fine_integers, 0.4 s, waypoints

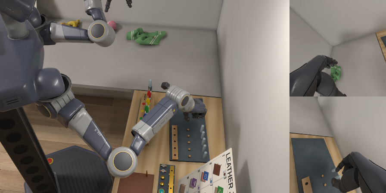R 588 -289 119, -1 0 -100, 98 21 -1, 9, tips 15 30 125, 15 64 125, 6 43 74, -10 40 67, -21 39 59. L 478 262 381, 0 0 -100, -100 0 0, 96, tips 15 12 123, 21 -106 124, 4 -106 125, -13 -107 122, -28 -104 102. Base. Camera 97 -908 1041, 28 63 -72, 91 -40 0
58791,-28859,11902,-19738,-24352,109,915,1507,2958,12460,1531,6412,12524,623,4336,7387,-993,4018,6659,-2143,3889,5939,47778,26215,38149,-22206,22212,12,9600,1509,1202,12308,2107,-10567,12423,400,-10621,12530,-1251,-10689,12154,-2812,-10438,10221,0,0,0

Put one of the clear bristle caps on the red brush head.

65362,-30562,8180,-19617,-24525,48,985,1507,2898,12390,1513,6472,12516,616,4330,7390,-996,4022,6677,-2161,3958,5947,47758,26205,38156,-22213,22224,18,9600,1509,1202,12308,2107,-10567,12423,400,-10621,12530,-1251,-10690,12154,-2812,-10438,10221,7,2,-1
